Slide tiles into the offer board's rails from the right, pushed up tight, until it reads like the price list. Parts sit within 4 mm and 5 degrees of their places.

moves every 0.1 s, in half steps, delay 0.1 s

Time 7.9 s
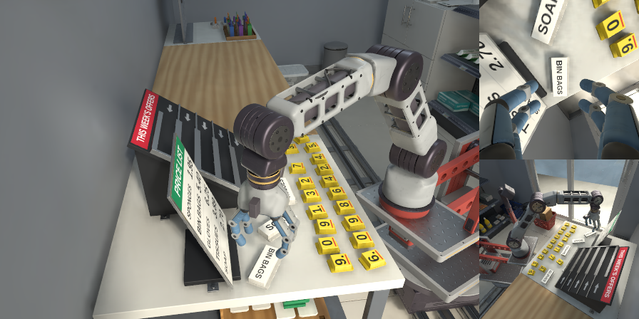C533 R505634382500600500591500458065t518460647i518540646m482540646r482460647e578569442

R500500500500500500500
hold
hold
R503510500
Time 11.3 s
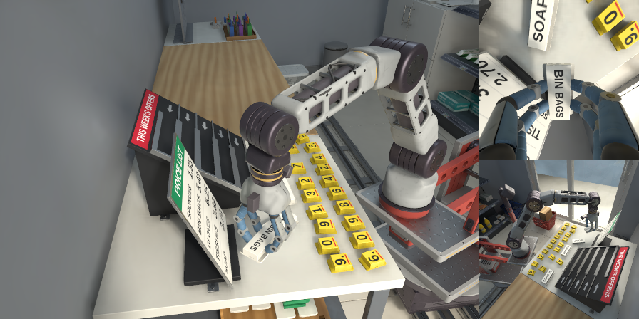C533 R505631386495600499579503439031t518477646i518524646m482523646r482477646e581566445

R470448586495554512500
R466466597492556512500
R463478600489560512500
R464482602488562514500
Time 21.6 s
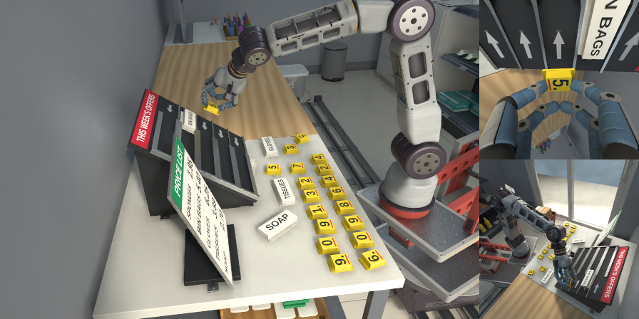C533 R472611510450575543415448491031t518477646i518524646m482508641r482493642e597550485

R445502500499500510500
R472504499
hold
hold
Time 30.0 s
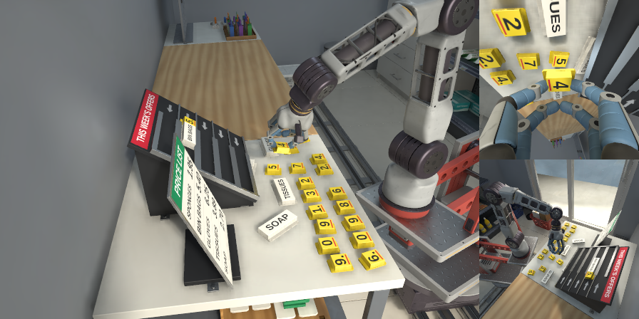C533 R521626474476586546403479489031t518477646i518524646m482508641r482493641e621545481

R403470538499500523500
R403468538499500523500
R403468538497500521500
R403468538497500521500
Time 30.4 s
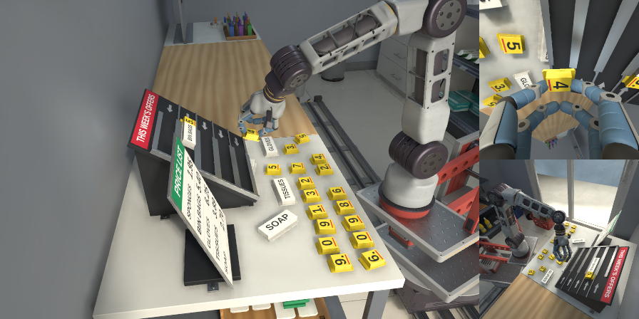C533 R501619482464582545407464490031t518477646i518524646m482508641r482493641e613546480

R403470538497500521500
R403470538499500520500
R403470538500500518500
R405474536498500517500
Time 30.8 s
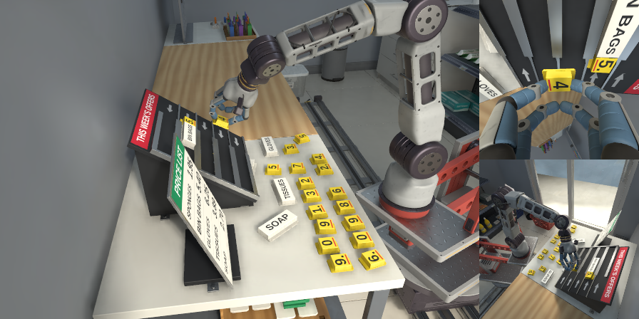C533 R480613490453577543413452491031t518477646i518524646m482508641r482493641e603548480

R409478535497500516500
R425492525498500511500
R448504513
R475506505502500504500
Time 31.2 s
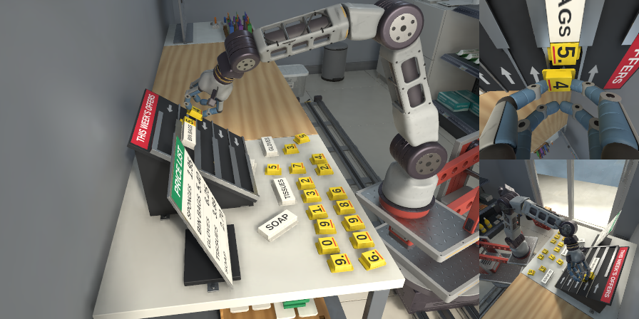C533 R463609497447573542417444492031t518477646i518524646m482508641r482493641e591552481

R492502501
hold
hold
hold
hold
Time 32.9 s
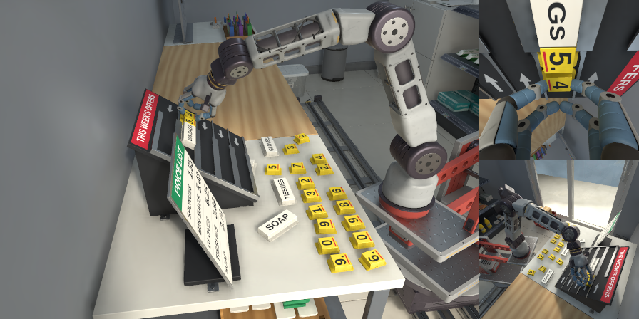C533 R458613497445572542418443491031t518477646i518524646m482508641r482493641e586554481

R503504476
R503502466
R504502461
R503502463
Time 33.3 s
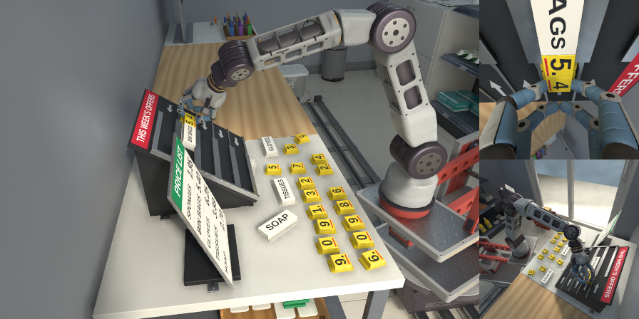C533 R459613493445572542418443491031t518477646i518524646m482508641r482493641e586554479

R503502476
R501502490
hold
hold
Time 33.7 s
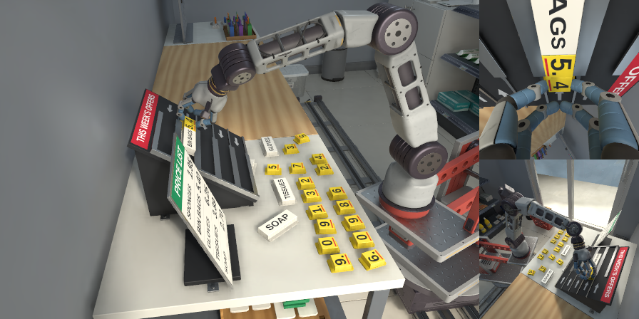C533 R459613487445572542419443491031t518477646i518524646m482508641r482493641e586555478

R500502497t500509498i500487496
R501500496t500503499i500495499
R501500496t500499500i500501500m500501500r500499500
hold
Rt500499500m500502500r500498500
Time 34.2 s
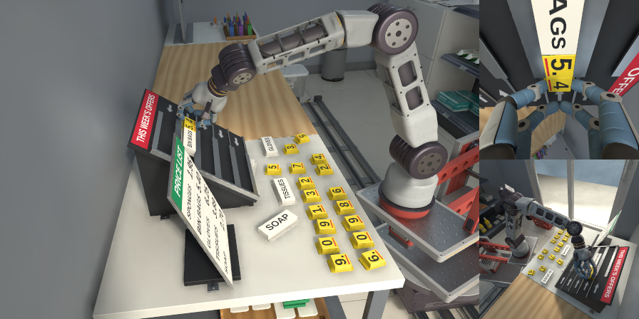C533 R460613487445572542418443491032t518477646i518525647m482508641r482493641e586555477

R503496500t500499500i500501500
R515486495t500497500i500502500m500503501r500497501
R533478486501500498500t500493500i500507500m500511503r500489503
R554484465502500494500t500490500i500510500m500520504r500480504
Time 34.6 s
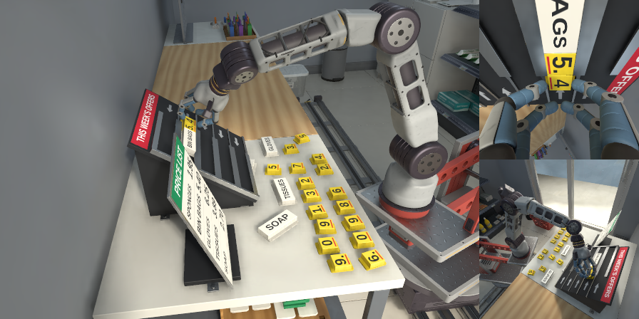C533 R462612486445572542418443490038t518474646i518528647m482510642r482490642e588554477

R571498443501500490500t500489500i500511500m500523504r500477504
R576514425501500487500t500489500i500511500m500521502r500479502
R574522421502502486500t500493500i500506500r500486501
R570528420502502483500t500497500i500502500
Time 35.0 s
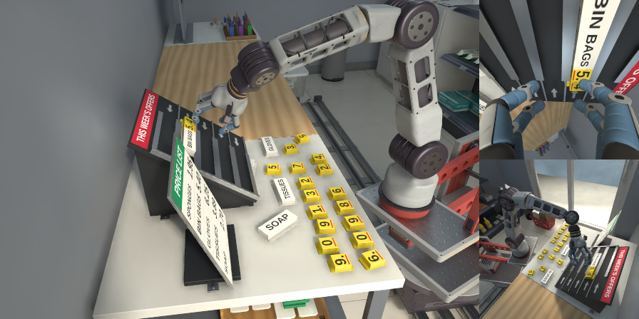C533 R476612474450575543415449490064t518460646i518540647m482535646r482465646e596551475

R570530420502500483500m500504500
R570532420502500483500r500498500
R571530419501502480500
R571530419501502480500
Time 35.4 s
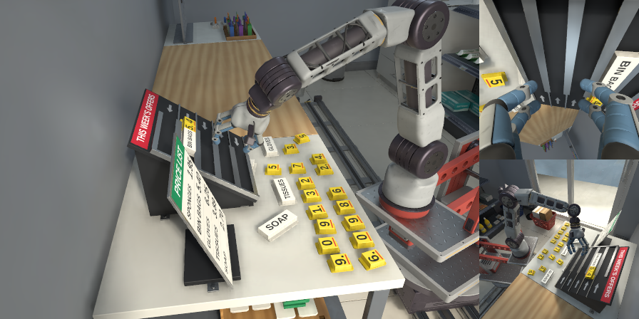C533 R491618457459580544409459489066t518459646i518541647m482540646r482460646e600550471

R570530420501500480500
R570530420501500480500
R570530420500500479500
R571530419501502480500
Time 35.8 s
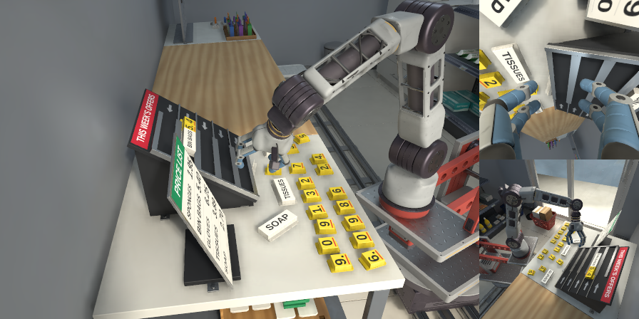C533 R507625440471584546404472489066t518459646i518541647m482540646r482460646e600551465

R570530420501502480500
R570530420500500482500
R570528420500500482500
R571530419500500482500
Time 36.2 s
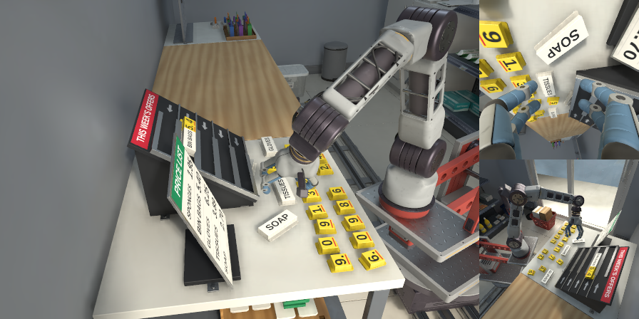C533 R522631423482587547402485489066t518459646i518541647m482540646r482460646e600553458

R570532420500500484500
R570534423499500486500
R566536427501502487500
R547536446501502490500
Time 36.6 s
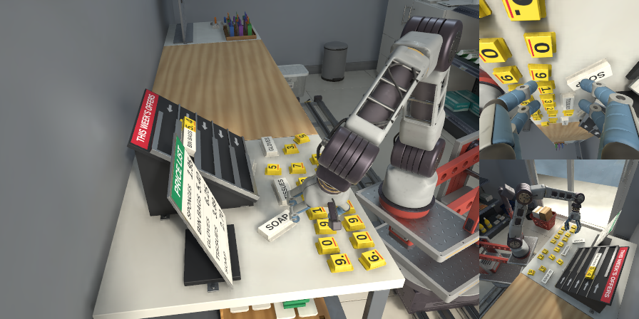C533 R537638406492588547401496489066t518459646i518541647m482540646r482460646e599556448

R529532467500500494500
R513520485
R504508495
hold
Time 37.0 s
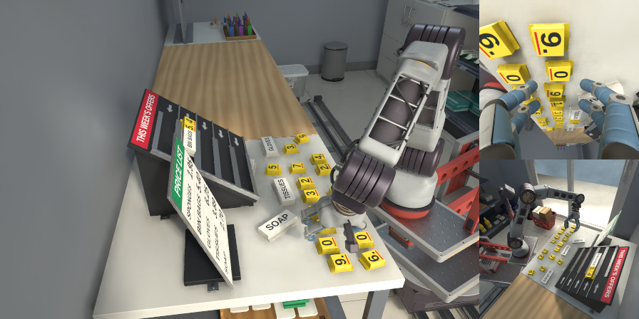C533 R543643400495588548401500490066t518459646i518541647m482540646r482460646e599559443

hold
hold
hold
R498514499501502498500t500504500i500497500m500496500r500504500
R498526499t500507500i500493500m500493500r500507500
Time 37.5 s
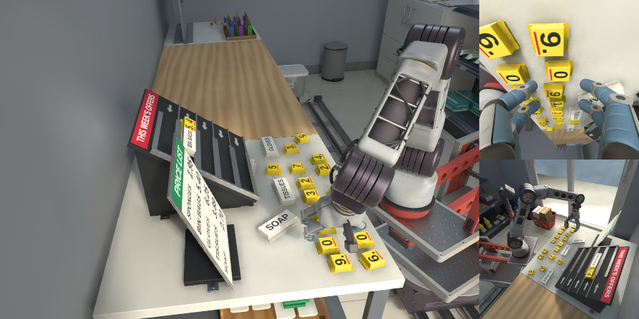C533 R543643400495588547401500490066t518459646i518541647m482540646r482460646e599559443

R498528499t500510500i500490500m500490500r500510500
R500516500t500511500i500489500m500489500r500511500
R500510500t500511500i500488500m500488500r500512500
Rt500511500i500488500m500489500r500512500
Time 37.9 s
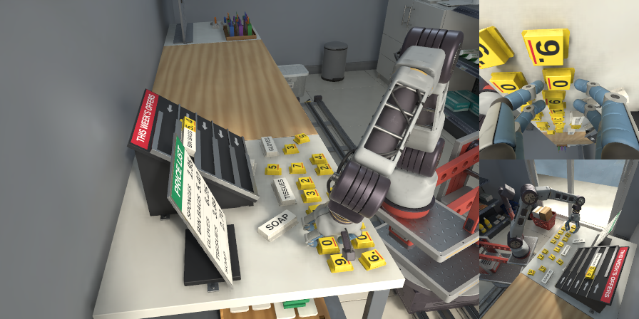C533 R542648400496588548400500491044t518471646i518530647m482530646r482470646e598560441

Rt500501500i500497499m500499500r500502500
Rt500504498i500492497m500494498r500506498
Rt500509497i500486495m500489496r500511496
Rt500512496i500484495m500485495r500515495
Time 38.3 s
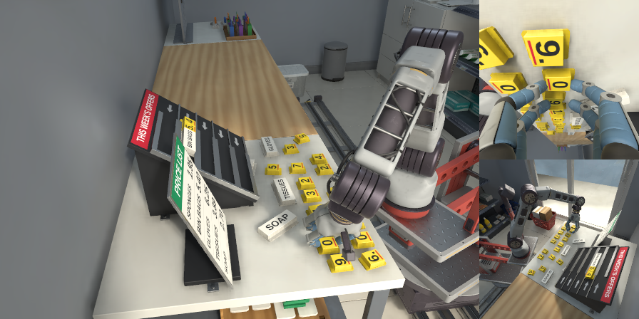C533 R542648400496588548400500491033t518476646i518524646m482522645r482479646e598560441

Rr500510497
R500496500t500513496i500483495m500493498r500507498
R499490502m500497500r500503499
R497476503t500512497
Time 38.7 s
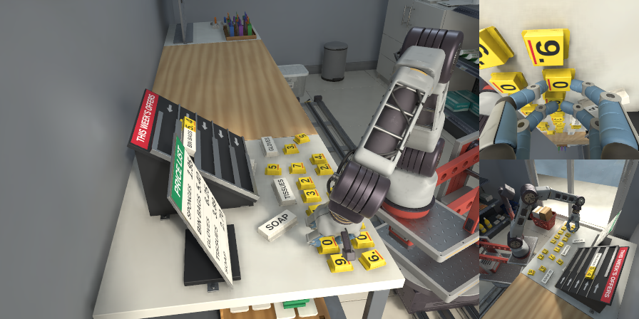C533 R542648400496588548400500491031t518477646i518524646m482509641r482492642e598560441

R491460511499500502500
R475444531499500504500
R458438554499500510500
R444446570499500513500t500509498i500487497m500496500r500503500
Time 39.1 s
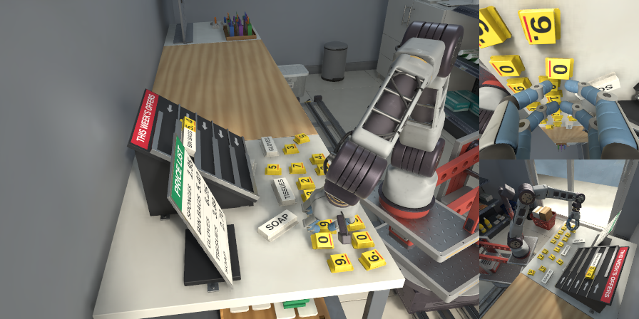C533 R539639404494588548400498491010t518486644i518512643m482508642r482492641e599558445

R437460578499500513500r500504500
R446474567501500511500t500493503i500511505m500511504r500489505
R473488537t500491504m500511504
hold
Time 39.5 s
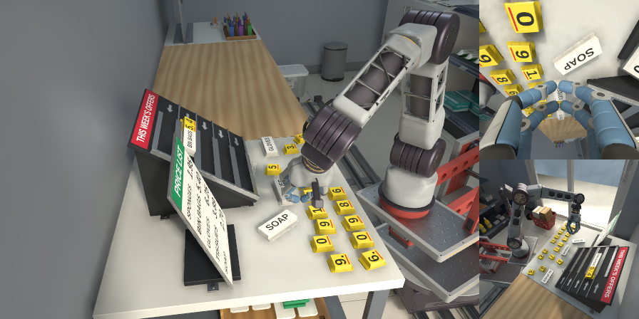C533 R527631419487587547401490491008t518487645i518510644m482511644r482489644e600554454

hold
R506506490m500502501
R516514479t500496500i500505501m500505501r500495501
R529526461500500494500t500493500i500508500m500508500r500492500
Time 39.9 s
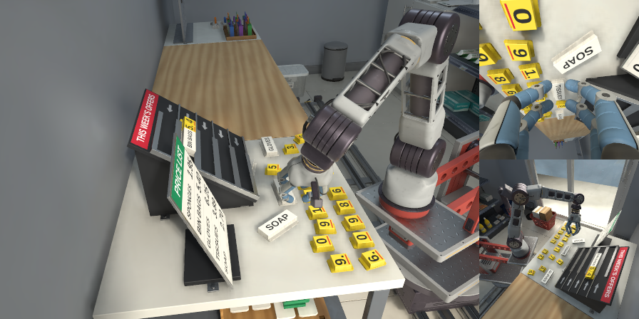C533 R528632418486587547401490491020t518482647i518518646m482518647r482482646e600554454

R538536448501498490500t500490500i500511500m500511500r500490500
R540542442501498487500t500489500i500511500m500511500r500489500
R539540443501498487500t500489500i500512500m500512500r500488500
R530532457501498490500t500489500i500512500m500512500r500488500
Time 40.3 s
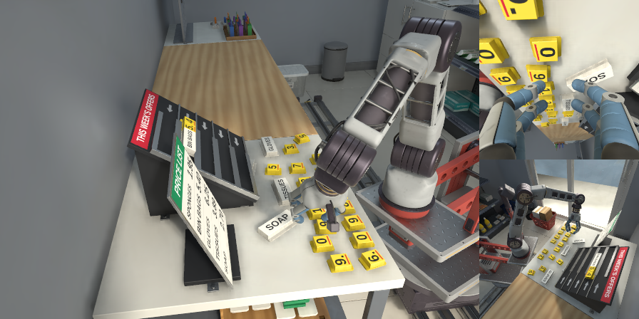C533 R536639407492588548401496490044t518470647i518529647m482529647r482471647e599557448

R521522470t500491500i500509500m500509500r500491500
R510510485m500506500r500494500
hold
hold
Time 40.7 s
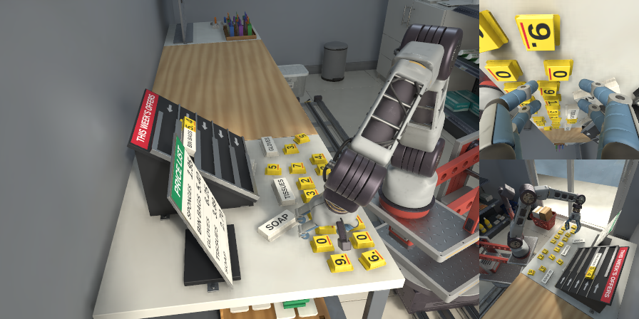C533 R539643402494588548401500489064t518459647i518540647m482540647r482460647e598559443

Ri500501500
R500502500t500502500i500498500m500498500r500502500
R501514498498502499500t500505500i500495500m500495500r500505500
R501526496498504499500t500509500i500491500m500491500r500509500
R500526497t500510500i500489500m500489500r500511500
R498516499500502500500t500511500i500488500m500488500r500512500
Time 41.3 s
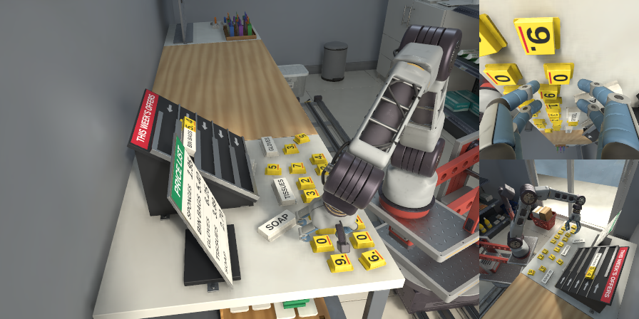C533 R540646401495588547400500490056t518464647i518536647m482536647r482464647e597560442

R500508500t500511500i500488500m500488500r500512500
Rt500511500i500489500m500489500r500511500
Rt500504499i500495499m500494499r500505499
Rt500507497i500489496m500491497r500508497
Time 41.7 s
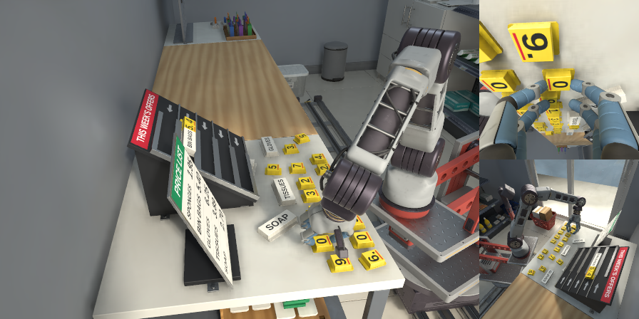C533 R540648401496588547400500491033t518476647i518524647m482522647r482478647e596560442

Rt500511495i500482493m500487494r500513494
Ri500483494r500511496
Rt500514496i500482494m500491497r500509497
R500496500m500496499r500504499
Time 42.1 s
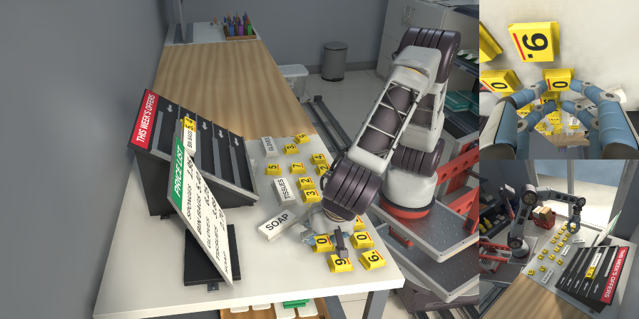C533 R540648401496588547400500491031t518476646i518523646m482510642r482490642e596560442

R499490502
R497476503
R492462509
R477446530500500506500
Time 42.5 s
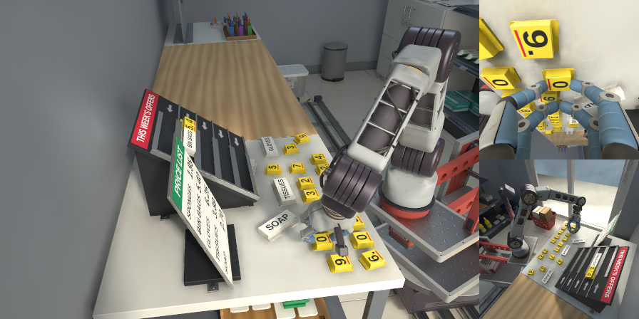C533 R539646402496588547400500491031t518477647i518523646m482507641r482492641e597560442

R460440552499500510500
R448448569501500511500
R440460578499500513500
R436470579499500513500
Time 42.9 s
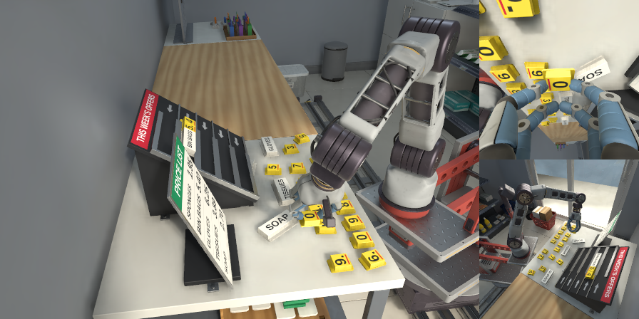C533 R532635411491588547401495491031t518477647i518523646m482507641r482492641e598556450

R435472581500500516500
R436474582501500517500
R438472584500498518500
R436474582498498517500
